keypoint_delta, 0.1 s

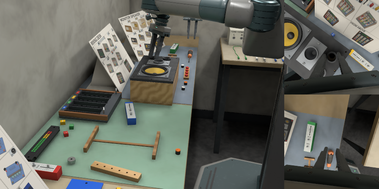R 348 558 2158, 0 100 0, 98 0 -19, 32. L 67 530 1641, -21 97 -14, -56 0 83, 41. Base. Camera 1451, 0 42 91, 100 -1 0

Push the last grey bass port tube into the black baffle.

R500499500505501499496501501 L499497501508501491496501508 B500500500
